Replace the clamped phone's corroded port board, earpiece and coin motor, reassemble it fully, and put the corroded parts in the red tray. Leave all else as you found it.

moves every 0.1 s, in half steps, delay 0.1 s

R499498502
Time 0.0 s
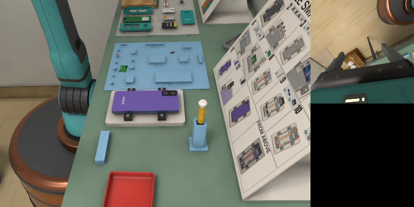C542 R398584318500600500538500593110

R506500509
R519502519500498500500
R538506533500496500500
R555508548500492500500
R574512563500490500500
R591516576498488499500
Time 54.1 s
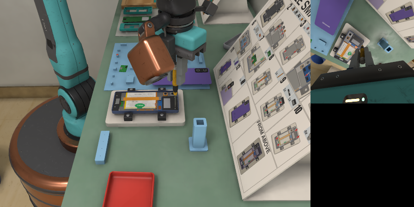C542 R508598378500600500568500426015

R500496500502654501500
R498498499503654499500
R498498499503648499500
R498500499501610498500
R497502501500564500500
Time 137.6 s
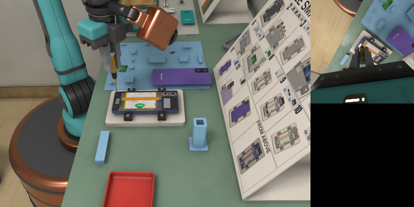C542 R472598392500600500569499573015

hold
hold
R498498499500542500500
R498498499500586500500
R497498501500624500500
R497498501499640502500
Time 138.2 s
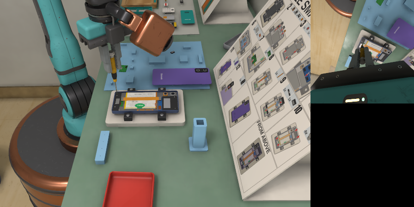C542 R472598391500600501584499554015

R496498502499644502500
R497498501499646502500
R497498501500646500500
R497498501500646500500
R497498501500646500500
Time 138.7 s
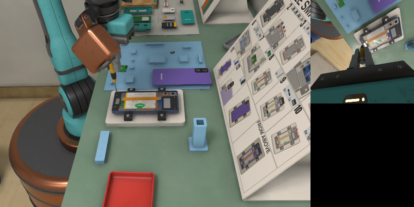C542 R472598391501600500592500461015

R498498503500646500500
R498498503500648500500
R498498503502648501500
R499498502502648501500
R499498502502646501500
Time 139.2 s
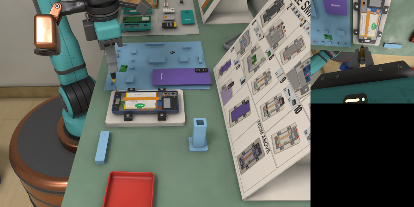C542 R471598392501600499519499402015

R499498502500646500500
R499498502500640500500
R499498502501604498500
hold
hold
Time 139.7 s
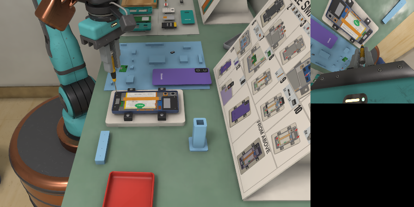C542 R472598392500600499436500423015

R497498501
R497498501500502500500
hold
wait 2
R497502501
R497506501
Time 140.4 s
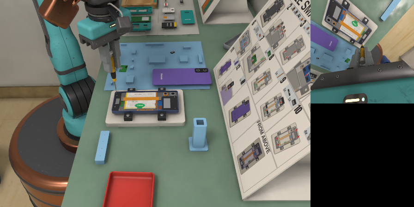C542 R472598392500600500432500427015

R497510501
R497510501
hold
hold
hold
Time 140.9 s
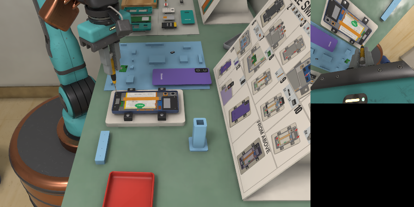C542 R471599392500600500432500427015

R497504501500456500500
R498504499500410500500
R498504499500372500500
R498504499499356502500
R500504500499350502500
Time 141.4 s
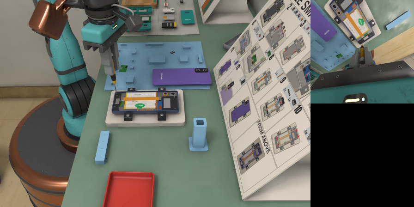C542 R471599392501600500469500405015

R499504502499348502500
R499504502500346500500
R497504501500346500500
R497504501500346500500
R499504502500348500500
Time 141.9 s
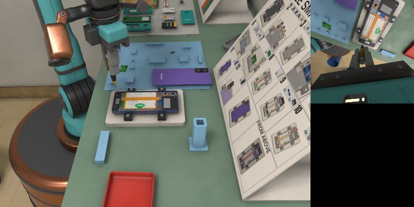C542 R471599391500600500564500423015

R499504502500348500500
R499504502501348498500
R499504502501346498500
R499504502501346498500
R499504502500346500500
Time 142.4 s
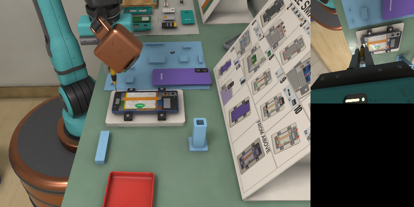C542 R472599391500600500599500513015

R499504502500346500500
R499504502502348501500
R497504501502348501500
R497504501502348501500
R497504501502346501500
